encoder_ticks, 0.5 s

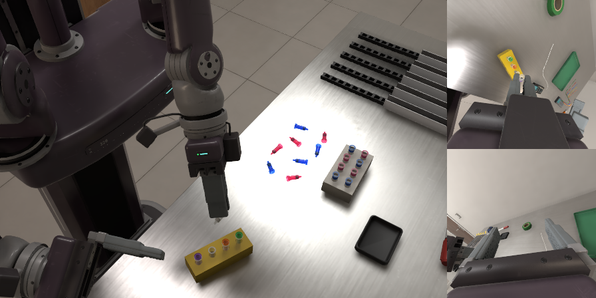R joints 52 -3 81 100 -77 -86 -158, 383 -249 181, 90 43 -7, 38 -86 -35, 94. L joints -42 -18 73 94 120 -3 -46, 355 -61 123, 41 -30 -86, 44 -76 48, 11. Torso joints 747. Camera 597 -361 717, -39 51 -76, 80 60 -1
2637,2017,2972,3187,1171,1074,245,94,1574,1839,2873,3115,3418,2015,1519,11,747

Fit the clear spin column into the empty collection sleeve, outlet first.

2637,2017,2972,3187,1171,1074,245,94,1497,1831,2927,3091,2813,1903,1820,0,747
